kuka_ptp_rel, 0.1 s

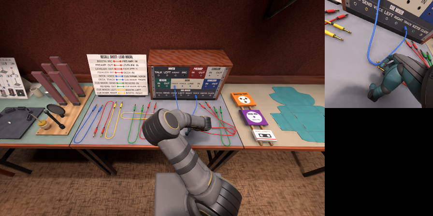R joints -53 56 -64 129 -67 -50 118, 445 7 11, -11 36 -93, 93 -30 -23, 35, tips 12 6 93, 13 71 94, 5 37 63. Torso joints 561. Base. Head 0 49. Camera 17 159 711, 66 0 -75, 0 -100 0

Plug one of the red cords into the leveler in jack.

PTP_REL {A1 -0.27, A2 -0.15, A3 -0.02, A4 0.48, A5 0.26, A6 0.03, A7 -0.33}
GRIP(28.8)
SET_thumb({thumb_x 0.5, thumb_y 5.1, thumb_z -1.0})
SET_index({index_x 0.1, index_y -4.5, index_z -1.2})
